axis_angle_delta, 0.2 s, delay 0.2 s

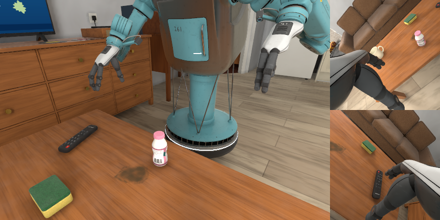R 557 -108 635, -1 0 -100, 100 0 -1, 96, tips 15 -12 123, 21 106 124, 4 106 125. L 416 394 697, -6 0 -100, -100 0 6, 96, tips 15 12 123, 21 -106 124, 4 -106 125. Camera 941 481 837, -69 -58 -43, -63 78 -3

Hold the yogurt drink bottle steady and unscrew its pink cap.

right position: 0.0 0.0 -1.7; rotation: 0.02 -1.00 0.04 0.8
left position: 0.2 0.0 -2.9; rotation: 0.05 1.00 0.00 1.4
